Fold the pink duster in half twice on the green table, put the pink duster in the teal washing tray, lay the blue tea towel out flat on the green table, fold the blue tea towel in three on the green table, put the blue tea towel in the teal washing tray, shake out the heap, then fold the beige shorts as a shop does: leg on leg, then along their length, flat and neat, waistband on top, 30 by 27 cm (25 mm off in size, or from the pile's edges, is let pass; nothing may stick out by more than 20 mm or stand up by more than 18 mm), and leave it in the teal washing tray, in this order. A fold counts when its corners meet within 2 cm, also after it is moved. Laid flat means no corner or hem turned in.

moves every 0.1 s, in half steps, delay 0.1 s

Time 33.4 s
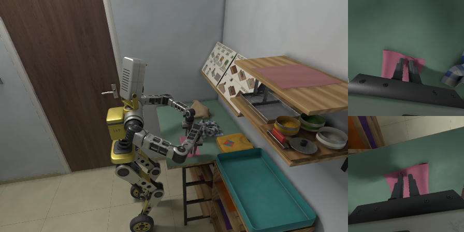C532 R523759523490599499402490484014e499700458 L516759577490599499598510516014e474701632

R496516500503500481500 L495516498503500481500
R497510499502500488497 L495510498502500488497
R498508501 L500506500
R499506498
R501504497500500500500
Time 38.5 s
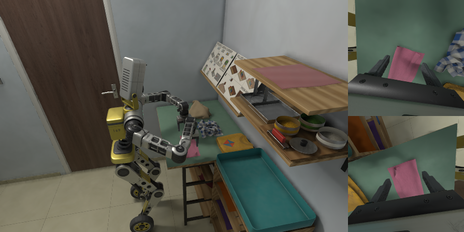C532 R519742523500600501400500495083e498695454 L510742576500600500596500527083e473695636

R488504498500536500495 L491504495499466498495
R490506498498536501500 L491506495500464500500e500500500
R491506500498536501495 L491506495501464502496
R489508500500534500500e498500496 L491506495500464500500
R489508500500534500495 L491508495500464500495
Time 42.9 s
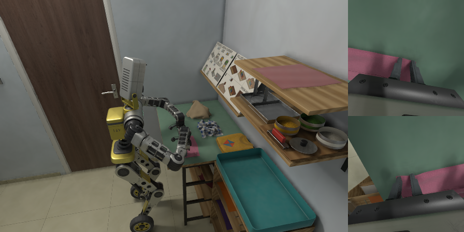C532 R509762524500600500484500599022e493709453 L503762570500600500484500599022e468710633

R500504504 L500504496
R500504504500500500496 L500504496500500500495
R498504505 L499506494
R498504505500500500496 L499506494500500500496
L499506494
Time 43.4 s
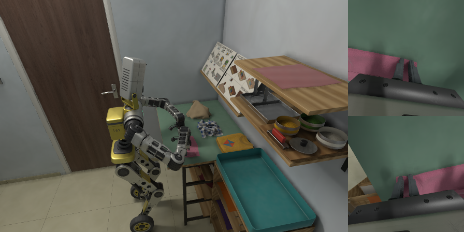C532 R509763525500600500484500599009e493710454 L503763569501600501484499599008e469710632

R500504504500500500497 L499506494498500501497
R499504507 L501504493
R498504505500500500495 L501506493
R498506505
L500506496
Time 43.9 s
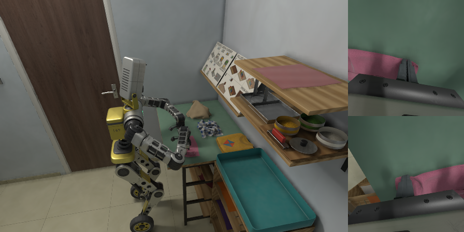C532 R509763526501600500484501599000e494710456 L503763567501600501483500599001e469711631

L500506496
hold
hold
R500502504 L501502497
R500498504 L501498497
R502492504 L502492499
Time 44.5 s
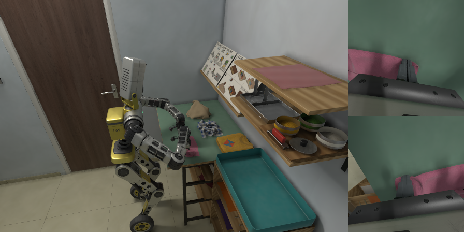C532 R509763526501600499484501599000e494710456 L503763567501600500483500599001e470711631

R503484501503498501500 L502486499
R503482501 L503482501
R504484500501500502500 L503482501499500503495
R503488501 L503486501
R503492501 L503492501
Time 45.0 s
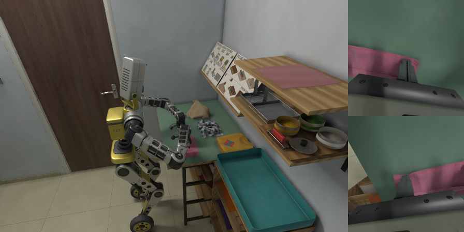C532 R510759527500600501484499599000e494709456 L504759567500600500484500599000e470709631

R500496500
hold
R500500500 L500500500
hold
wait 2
R500498500500492500500 L500498500500508500500
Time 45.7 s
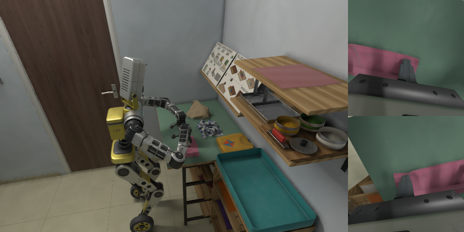C532 R510758527499600501484499599000e495708456 L504758567499600500484500599000e471709631

R500496500500484500510 L500498500500518500510
R499496498500476500508 L500496500500524500508
R499496498500472500507 L501494502500528500500
R501494497500468500500 L499494503500532500504
R501494497500464500504 L499494503500534500508
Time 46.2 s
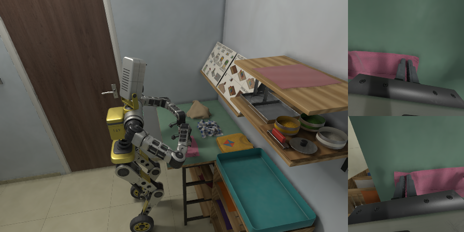C532 R510757527499600501468499595010e495707456 L504757567499600500500500600006e471707631

R501496497500464500500 L499496503500536500500
R501496497500466500505 L499496503500536500504
R501496497500466500500 L500496504500536500500
R501496497500464500504 L500496504500536500504
R500498496500464500500 L498498505500534500500
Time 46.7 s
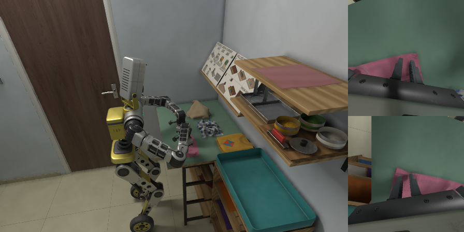C532 R510756526499600500438499579019e496705455 L504756568499600500534500594018e471705632

R500498496500464500504 L498498505500534500505
R500498496500464500500 L500498504500536500500
R500498496500464500504 L500500504500536500504
R500500496500466500500 L498500505500536500500
R502500495500466500504 L498498505500536500504
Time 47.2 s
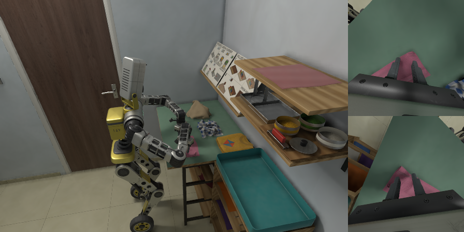C532 R510755525499600500415499553031e496703454 L503756569499600500563500577031e471704634

R502500495500464500500 L501498506500534500500
R502500495500464500504 L501500506500534500504e501488506
R499500494500464500500 L498500505500536500500
R499500494500466500500 L498500505500536500500
R500502496500466500500e502488495 L498502505500536500500
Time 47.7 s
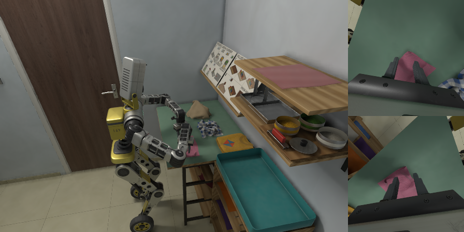C532 R510755523499600500402499521039e496702453 L503755571499600500586500552039e471701635

R502504495500464500503 L499506507500534500500
R501508493500468500500 L499508507500530500500
R499510492500474500500 L499510507500528500503
R499510494500478500500 L498510505500522500500
R500506496500484500500 L497508503500514500500
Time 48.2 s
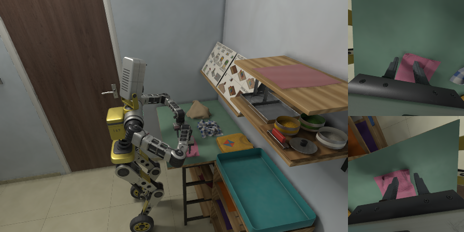C532 R510757522499600500400499491042e496700451 L503757573500600500597500523041e470701637

R501504497 L499504503500508500500
R500502500500498500500
hold
hold
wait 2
R500508500 L502508499
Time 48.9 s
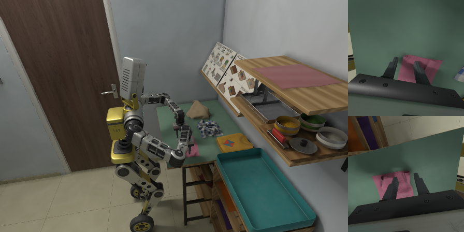C532 R511758521499600500401499483042e495700451 L502758573500600501599500516042e470701637

R499518503 L502518499
R499522503 L502522499
R501520502 L502520499
R501512502 L502512499
R500504500
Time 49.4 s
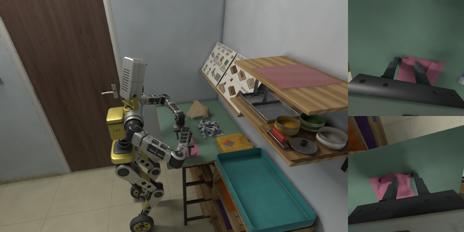C532 R510762522499600500401499483042e495702452 L503762573500600501599500516042e470703637

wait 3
R500502500 L500502500
hold
R500502500 L500502500
R500502500 L500502500
R500504500 L500504500
hold
hold
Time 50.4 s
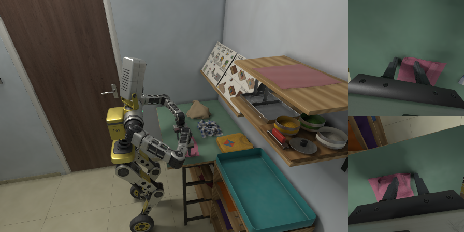C532 R511763522499600500401499483042e495703452 L503763573500600501599500516042e470703636

R500502500500500500495 L500504500500500500495
hold
R502504499498500501494 L503504501500500500491
R504504500 L503502501
R504502500500500500495 L503502501499500503495
R504502500 L505504502
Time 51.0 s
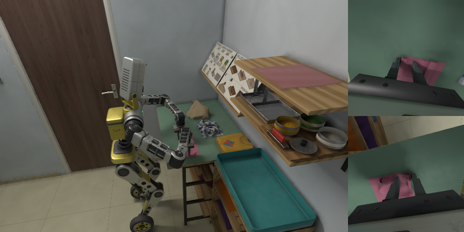C532 R511763522500600499401499483032e495703452 L503763573500600501599499516031e470703636

R504504500501500502494 L505502502500500500494
hold
R504504500500500500495 L504504500500500500495
R507504501 L505504502
R506504499500500500495 L505504502501500502495
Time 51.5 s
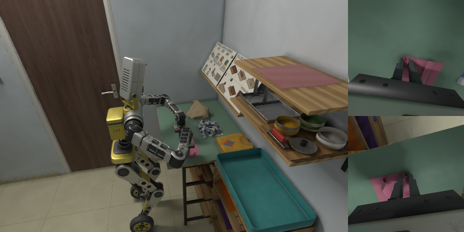C532 R512763522500600500401499483015e495703452 L504763573500600500599500516015e470703636

R506504499 L505504502
R504504500500500500497 L505504502500500500497
R507504501 L507504501
R507504501 L507504501500500500495
R507504501
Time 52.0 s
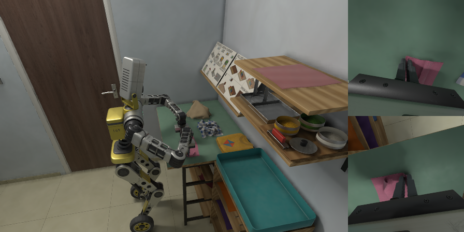C532 R513763522500600500401499483008e495703453 L505763573499600500599500516005e470703636

R507504501 L507502501
hold
hold
hold
hold
R506494499 L504494500499500498500
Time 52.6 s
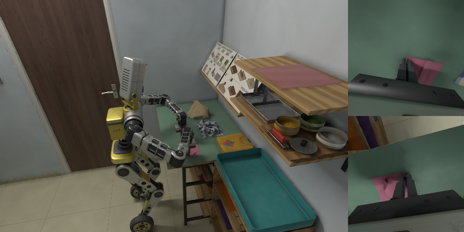C532 R513763522499600499401499483008e496703453 L506763574499600500599501516002e470703636

R509486500 L507486501
R512476502 L510476502
R512468503 L512468503
R517466504 L517466504
R519466505 L519466503
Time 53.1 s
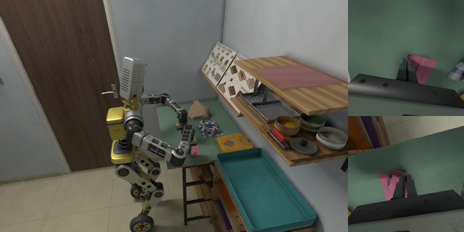C532 R516757522500600500401499483007e496700453 L509757574500600500599500516002e471701636

R522464506 L522466501
R523466503 L523466503
R526468504 L527468506
R528470505 L528470505
R530472504 L528472505
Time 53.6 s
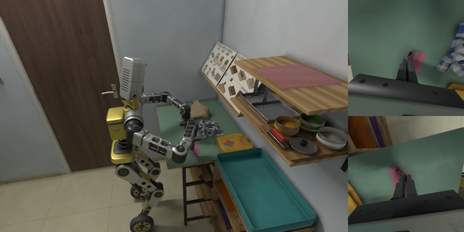C532 R523748524500600500401499483007e499696455 L515748575500600500599500516002e473696634

R528474505 L530472504
R528472505 L528472505
R528468503 L526470504
R523466503 L523466503
R519464503 L520464502
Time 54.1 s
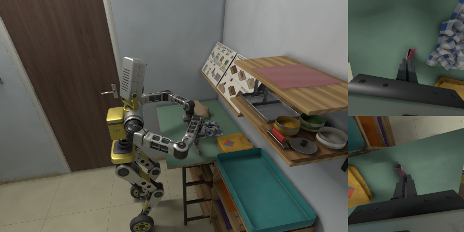C532 R530740525499600500401499483007e501692459 L523740576500600500599500516002e476692632

R515464504 L517464504
R514462503 L512462503
R512462502 L510460502
R509460500 L509462500
R505464502 L507464501
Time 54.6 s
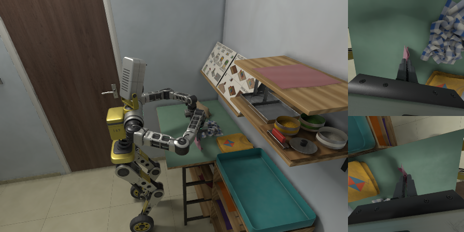C532 R534729525500600500401499484007e503688462 L527729577500600500599500516002e478687630

R505468502 L504468500
R503476501 L503476501
R502484499 L501484502
R500490500 L500490500
R500496500
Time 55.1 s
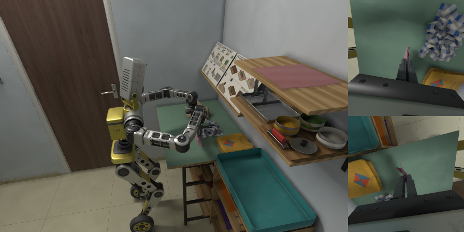C532 R535722526500600500401500483007e504684463 L528722577500600500599500516002e479683629

hold
hold
hold
hold
hold
